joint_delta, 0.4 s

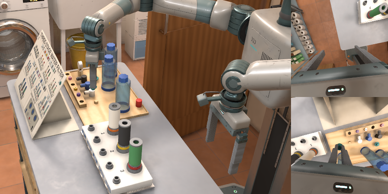R joints 93 44 -95 86 -88 87 -120, 679 -317 157, 0 0 -100, -32 -95 0, 14. L joints -24 130 27 122 -59 70 -136, 467 352 307, 0 0 -100, 0 -100 0, 128. Torso joints 762. Base. Camera 1021 1113 1110, -31 -76 -57, -94 34 6

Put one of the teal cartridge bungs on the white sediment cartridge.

R547406503565540523646486 L502500501499502502499500 T498 B500500500
